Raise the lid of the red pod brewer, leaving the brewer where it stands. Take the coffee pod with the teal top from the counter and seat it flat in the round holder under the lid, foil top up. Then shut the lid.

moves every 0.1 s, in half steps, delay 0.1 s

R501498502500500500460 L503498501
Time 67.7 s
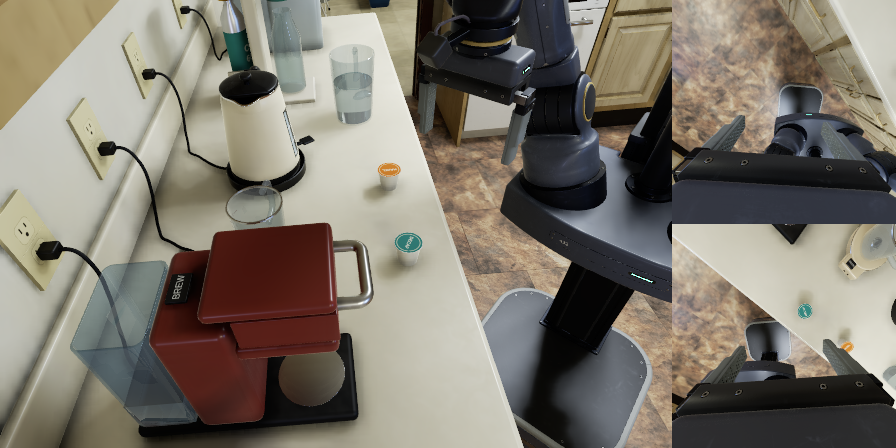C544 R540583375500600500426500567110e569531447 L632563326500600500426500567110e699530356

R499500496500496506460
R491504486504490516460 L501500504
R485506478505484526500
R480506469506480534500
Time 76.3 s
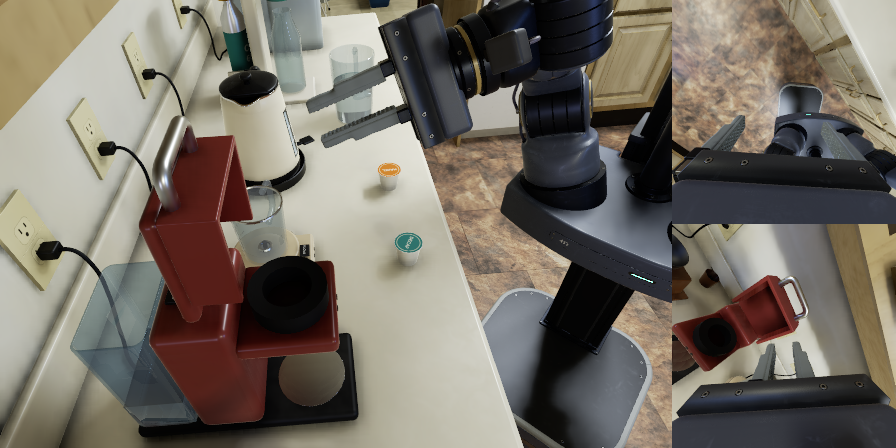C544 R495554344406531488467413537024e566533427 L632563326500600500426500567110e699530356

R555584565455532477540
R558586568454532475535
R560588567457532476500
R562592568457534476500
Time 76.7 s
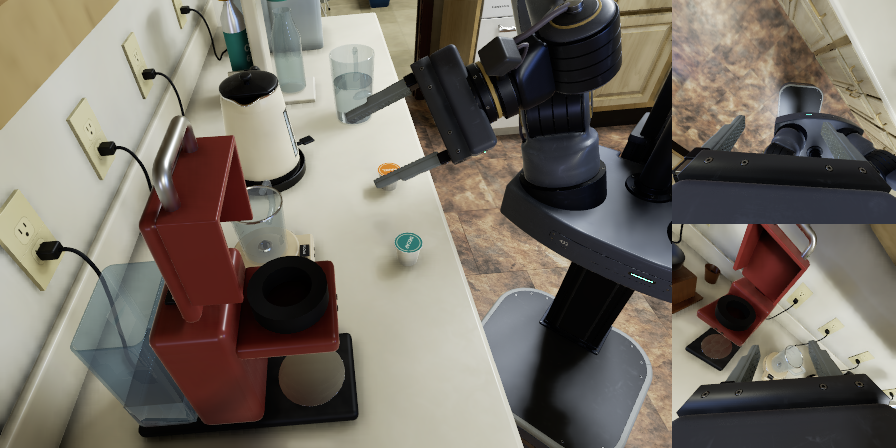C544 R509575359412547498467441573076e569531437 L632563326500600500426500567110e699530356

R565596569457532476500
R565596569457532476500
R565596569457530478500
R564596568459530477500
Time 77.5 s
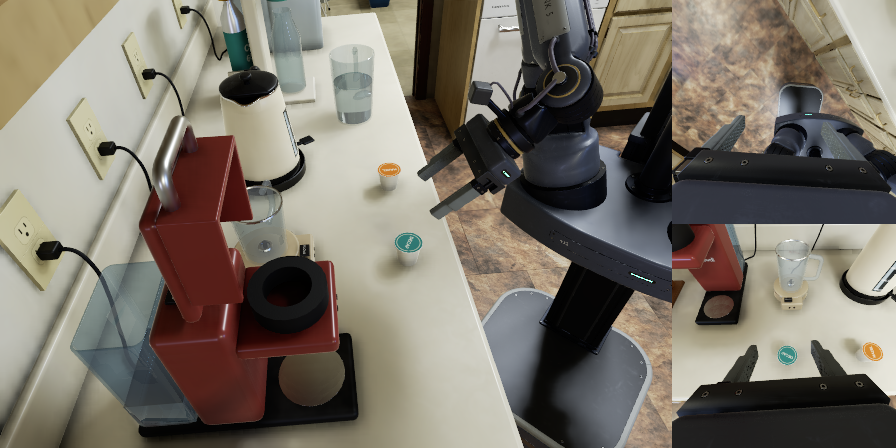C544 R532614384428569498493496600076e574529450 L632563326500600500426500567110e699530356

R492572507
R490554502
R494528500499500498500
hold
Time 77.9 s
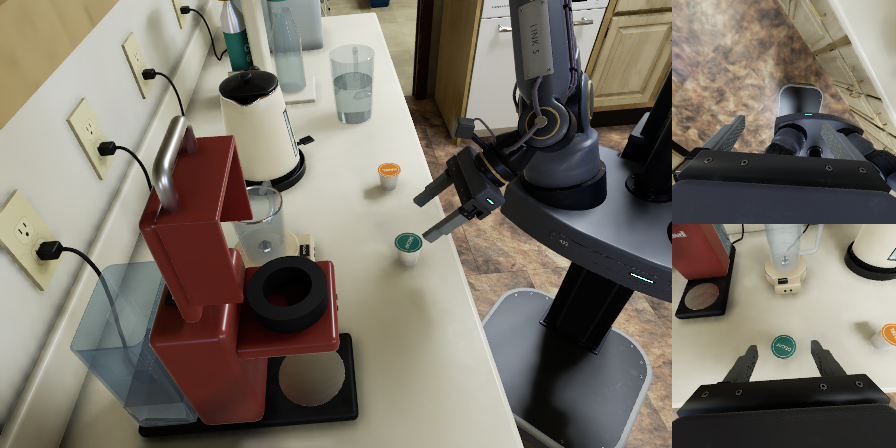C544 R530628386429570497496500600076e570530442 L632563326500600500426500567110e699530356

R501498502
hold
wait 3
R500498500
hold
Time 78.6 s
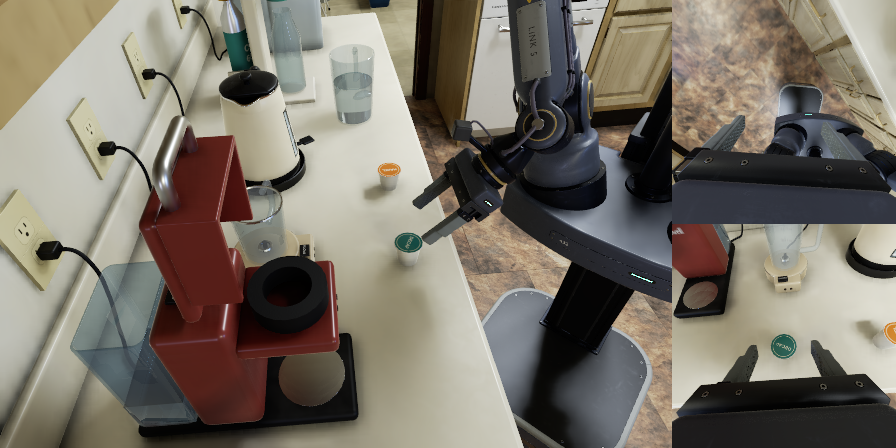C544 R530629386430571497496500600076e569531442 L632563326500600500426500567110e699530356

hold
hold
R490520502500500500497
R481540501
R477550500
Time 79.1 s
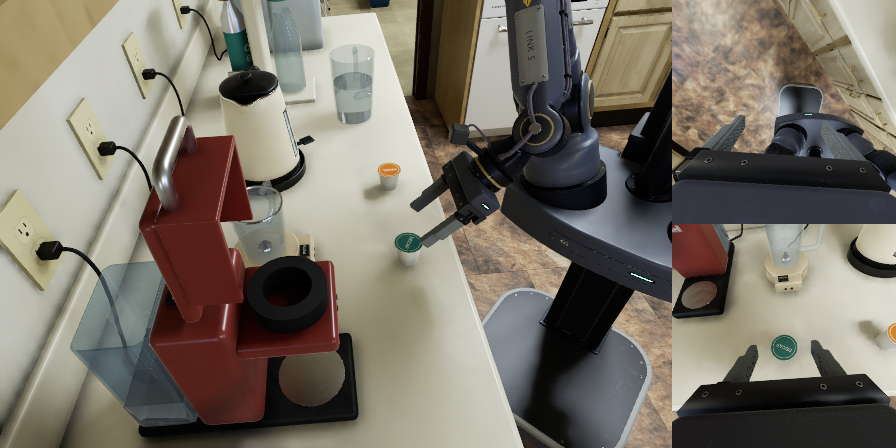C544 R528631386430571497496500600076e568531440 L632563326500600500426500567110e699530356

R480544497
R485536499500500500497
R489524500
R494510502500500500497
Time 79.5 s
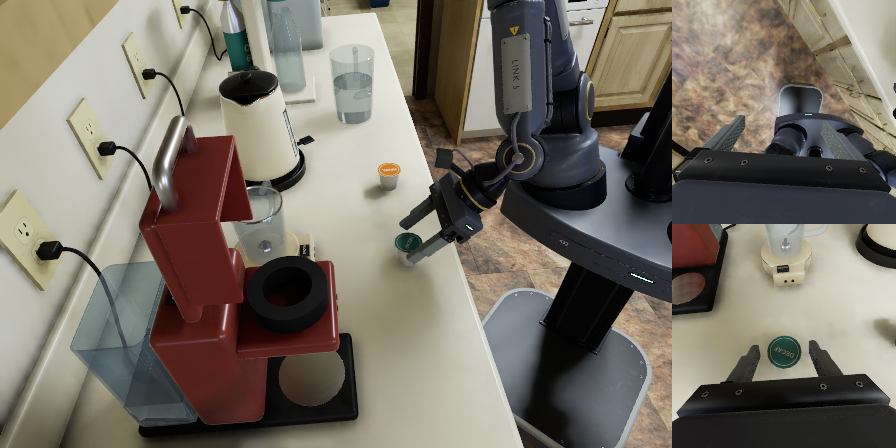C544 R524640385430571497496500600070e563534432 L632563326500600500426500567110e699530356

R499502503
R503498501498500501497
hold
R501498502500500500497
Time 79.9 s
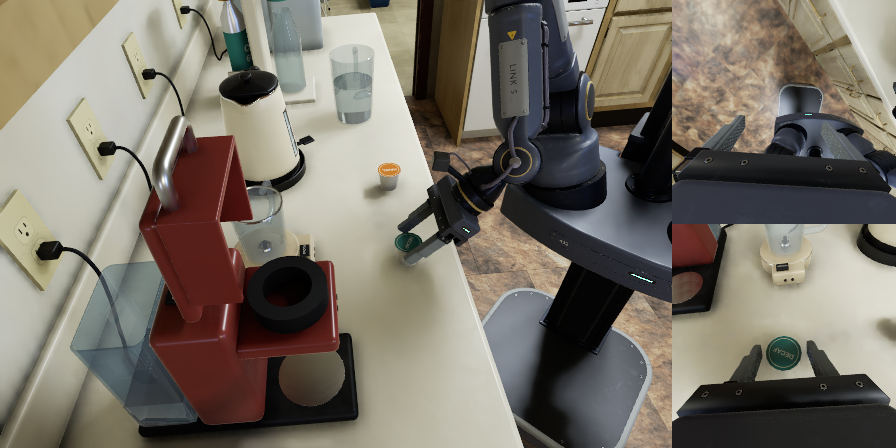C544 R524641385430571497496500600064e562535431 L632563326500600500426500567110e699530356

hold
R501500502500500500497
hold
R503500501500500500497
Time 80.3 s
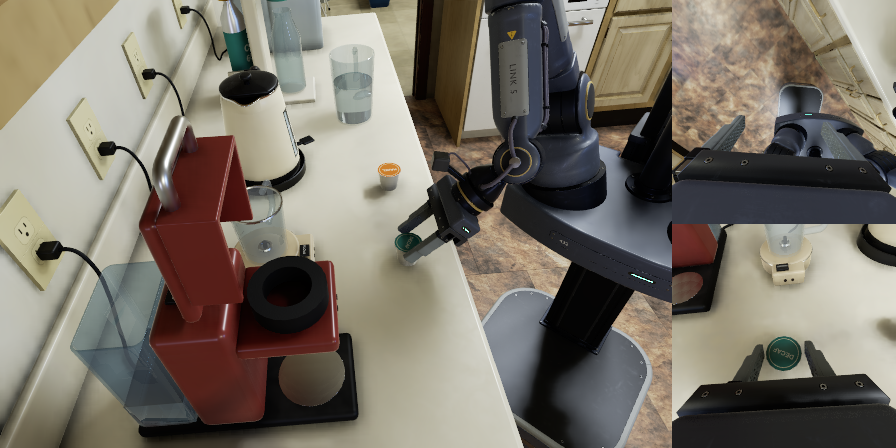C544 R524641385430571497496500600058e562535431 L632563326500600500426500567110e699530356

hold
R501498502500500500497
R501498502
R501498502500500500497
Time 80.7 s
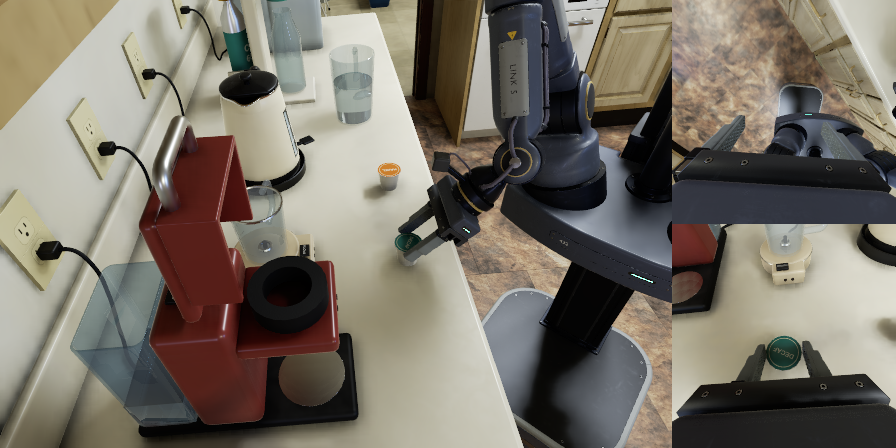C544 R524641385430571497496500600052e562535430 L632563326500600500426500567110e699530356

hold
R501498502501500502497
hold
R503500501500500500497
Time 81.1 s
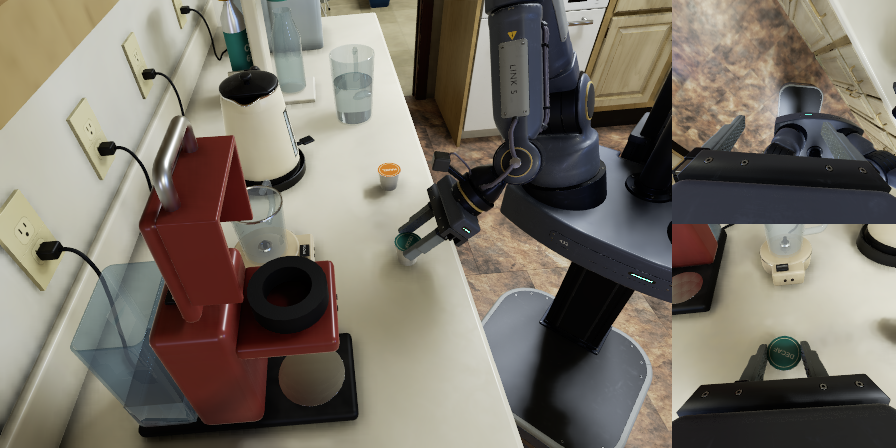C544 R524641385429571497496500600046e562535430 L632563326500600500426500567110e699530356

hold
R501498502500500500497
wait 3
R503474501
R502446499
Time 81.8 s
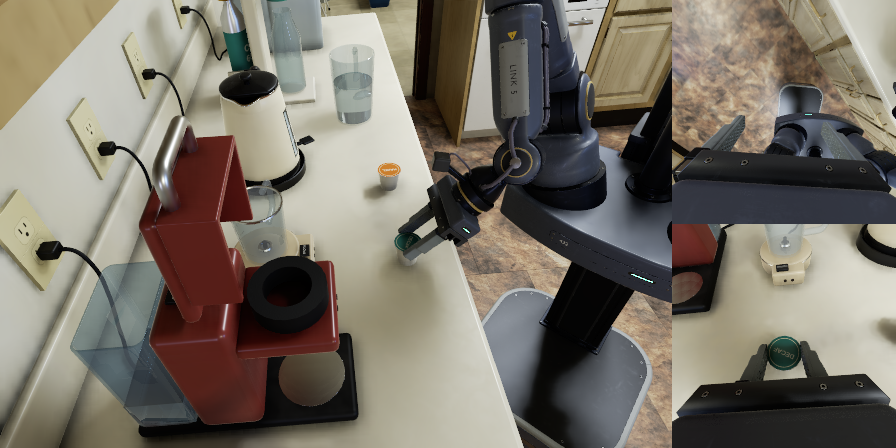C544 R523641385429571498496500600046e562535430 L632563326500600500426500567110e699530356

R499422498
R496410495500498500500
R487396483500492500500
R479390474500490500500
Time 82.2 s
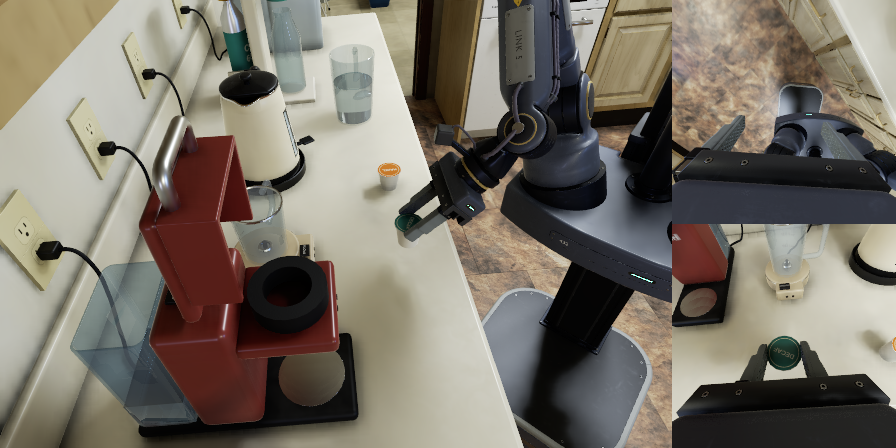C544 R523624384429571497495500600046e571530446 L632563326500600500426500567110e699530356

R473384463500488500500
R468390456500486500500
R460398445500484500500
R452408435501482502500
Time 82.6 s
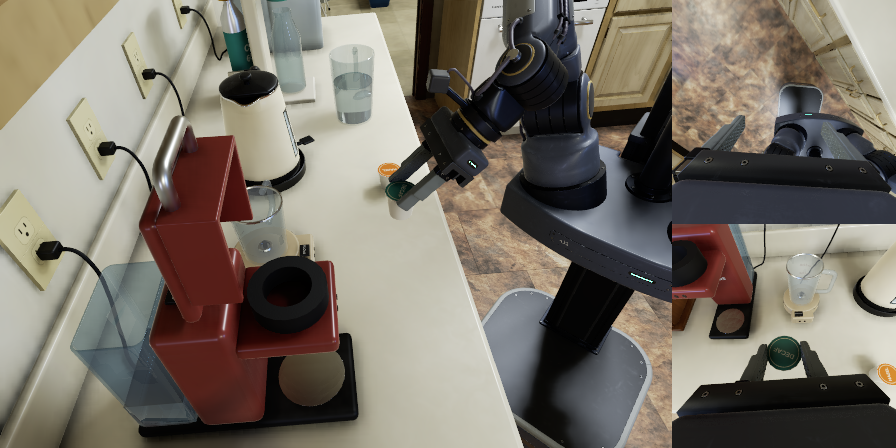C544 R518603377430571491487500599046e574530452 L632563326500600500426500567110e699530356

R443422423499482503500
R438436416498482501500
R434450412500484500500
R430458407501484502500e451524427
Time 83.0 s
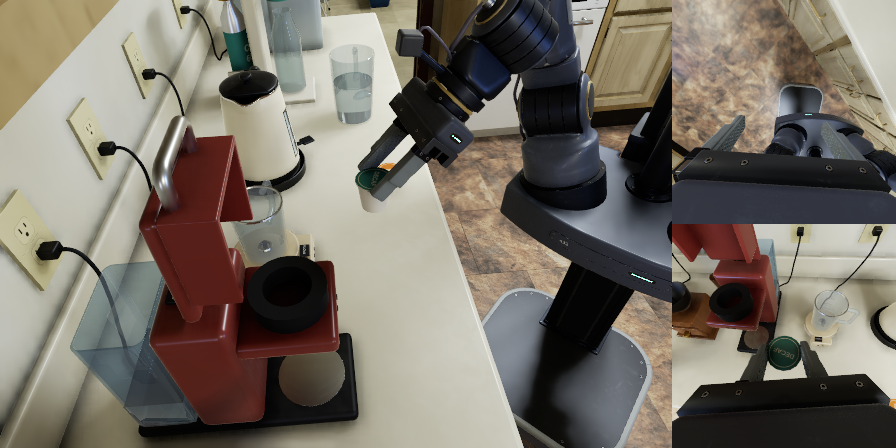C544 R506586361432571482474500597046e570530445 L632563326500600500426500567110e699530356

R431474409499486503500
R431486413499490503500
R440496422499492503500
R451504433
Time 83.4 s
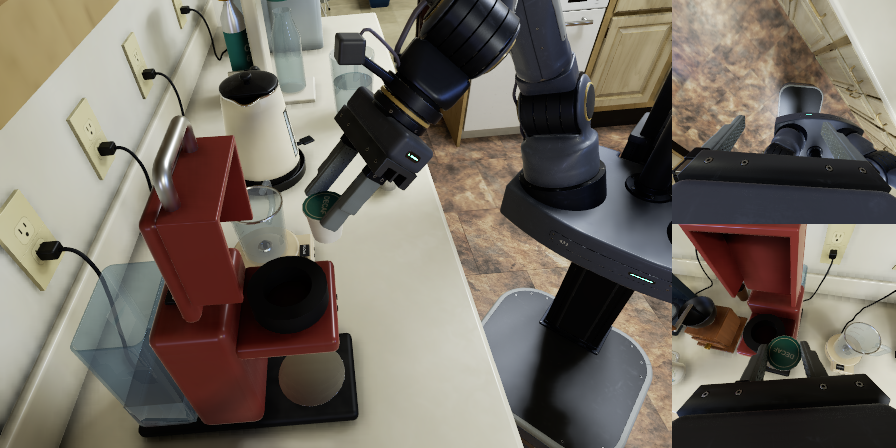C544 R491580341434571476465500594046e559537428 L632563326500600500426500567110e699530356

R460506447498496501500
R471506462
R484502480
hold
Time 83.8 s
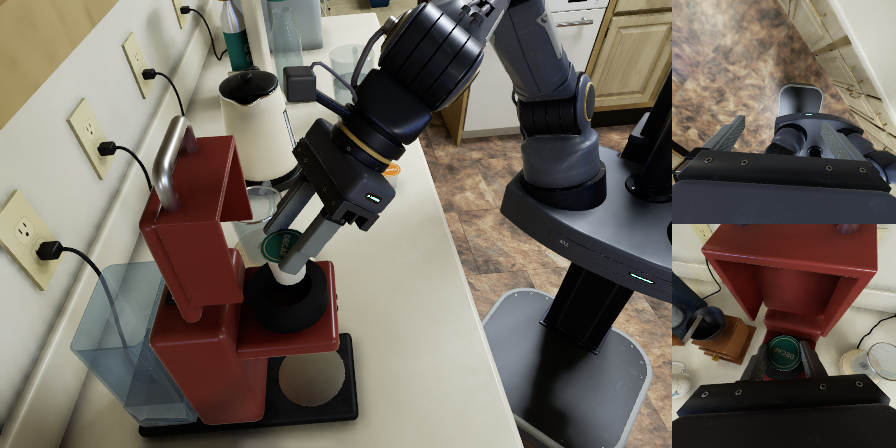C544 R481582329435571473462500593046e553544415 L632563326500600500426500567110e699530357

hold
hold
hold
hold
R501510502
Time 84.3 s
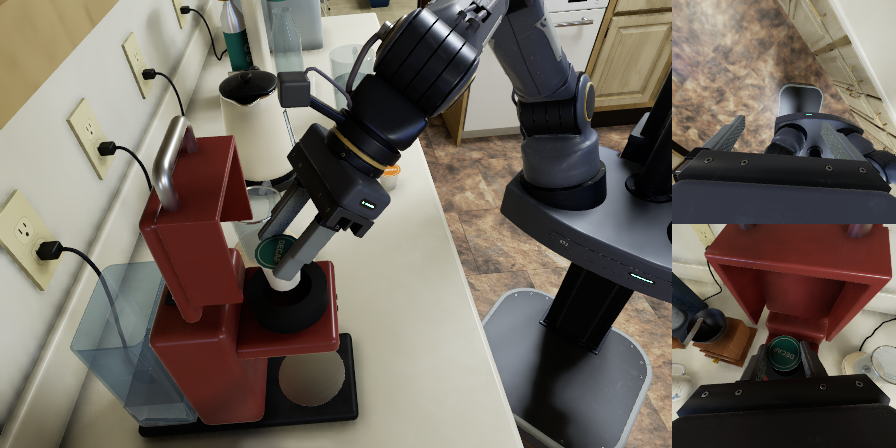C544 R481582328435571473462500593046e553545414 L632563326500600500426500567110e699530357

R503522501
R503530501
R502530499
R501526502
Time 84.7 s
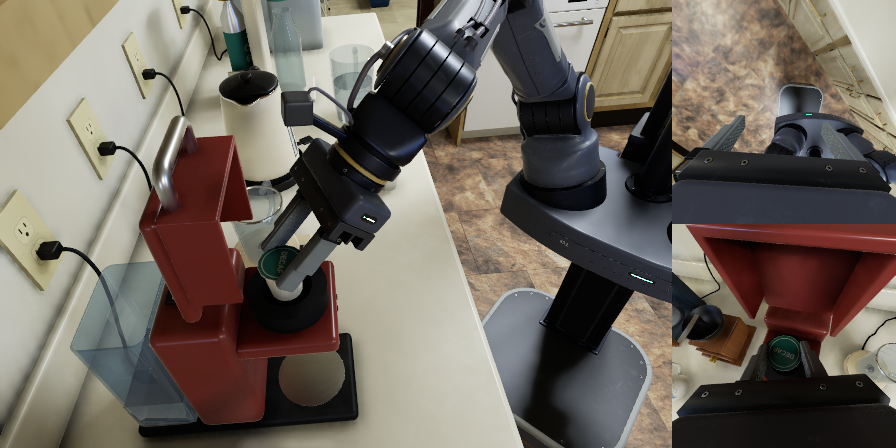C544 R481587327435571473462500593046e553545414 L632563326500600500426500567110e699530357

R501522502
R501514504
R501508502500500500517
hold
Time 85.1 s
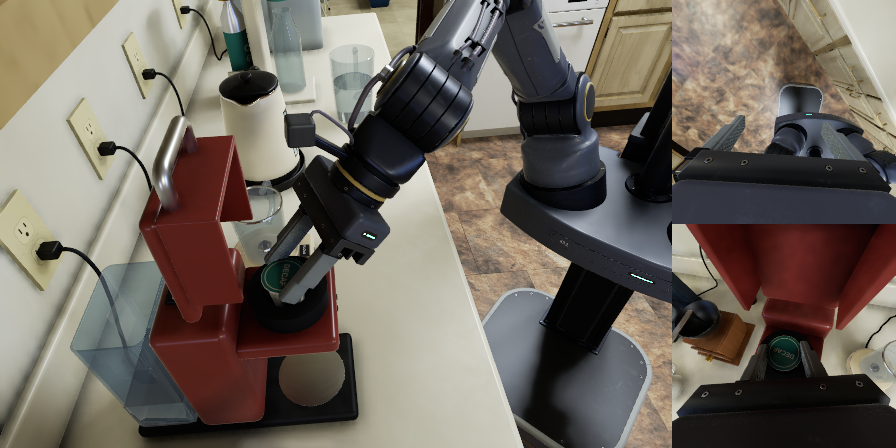C544 R481591327435571473462500593046e553545414 L632563326500600500426500567110e699530357

hold
hold
hold
hold
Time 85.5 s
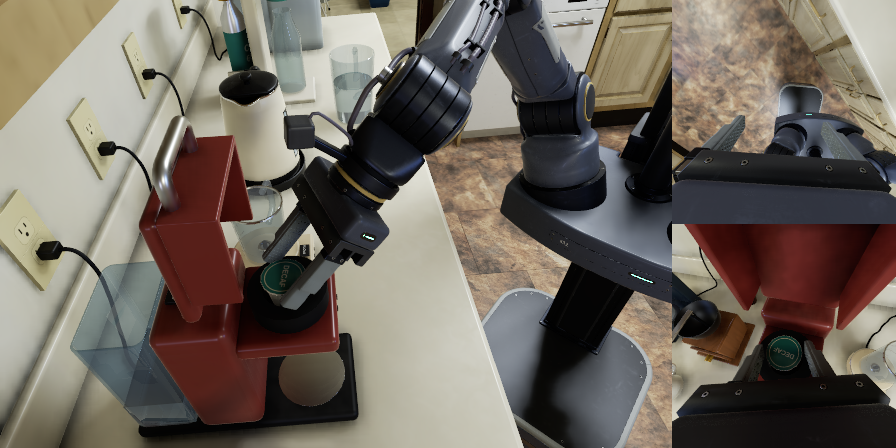C544 R481591327435571473462500593063e552545414 L632563326500600500426500567110e699530357

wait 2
R515478507
R530456510503500501500
R537436514509494507500
R535434512518490514462
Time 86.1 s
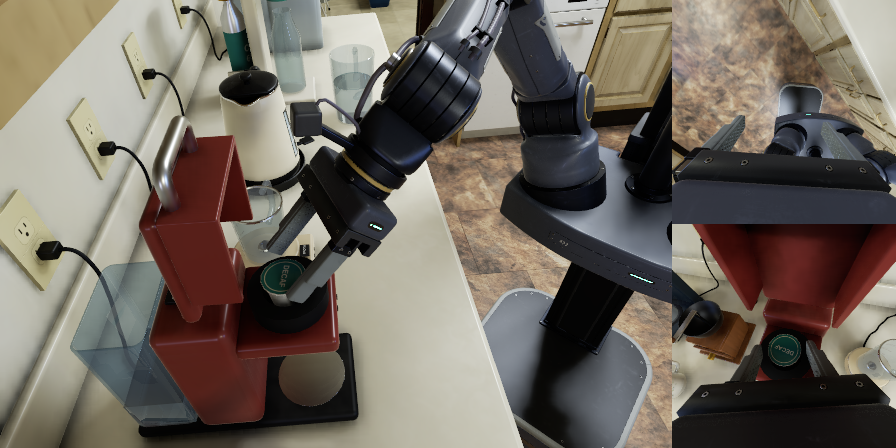C544 R483587328434571474462500593063e554543415 L632563326500600500426500567110e699530357

R526442512527484522500
R518448508536480527500
R514452508541478529500e512494493
R511454507542478531500
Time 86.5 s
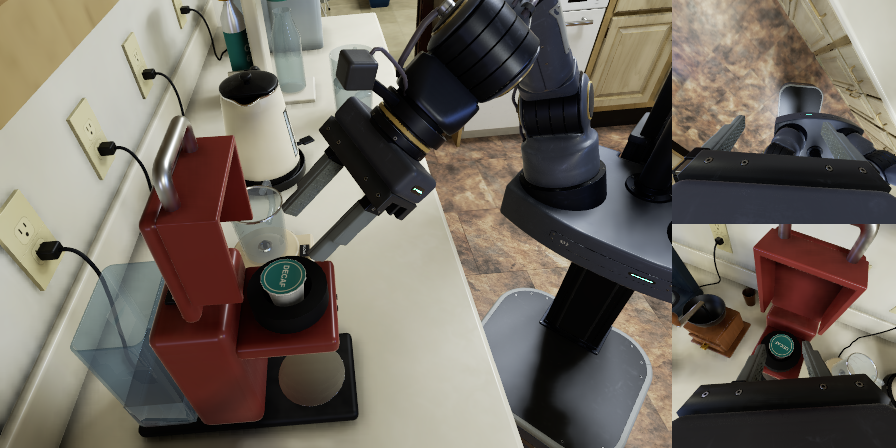C544 R489575330427565479454477586044e559540416 L632563326500600500426500567110e699530356

R507456506539478530500
R503454507539478530500
R500450506540478532500
R493450505540478532500
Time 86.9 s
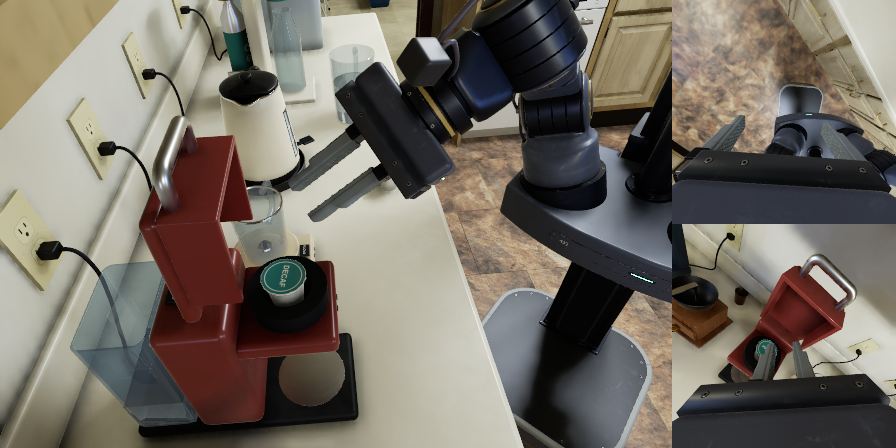C544 R490565331417553484450442565025e562538416 L632563326500600500426500567110e699530357

R486450503539478530500
R480448503541478529500
R475446503542478531500
R470446501540478532500
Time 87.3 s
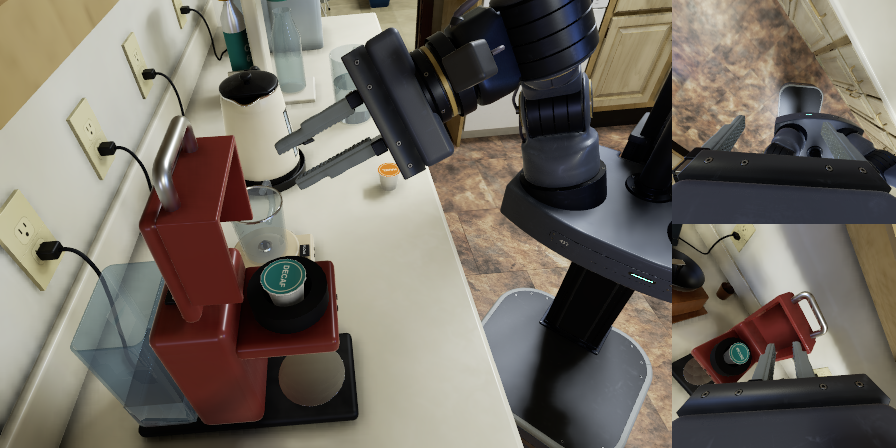C544 R488555332409539483458416535025e564537416 L632563326500600500426500567110e699530357

R459450499537478531500
R445458495533480526500
R432480490523486517500
R430502484509494507500
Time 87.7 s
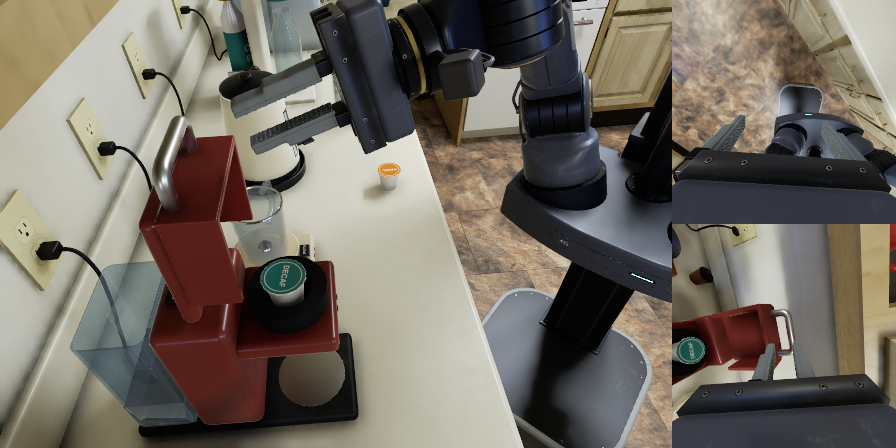C544 R477544330406523477476403502025e561539415 L632563326500600500426500567110e699530357

R436512484
R446512488
R461506493
R473504495500500500484
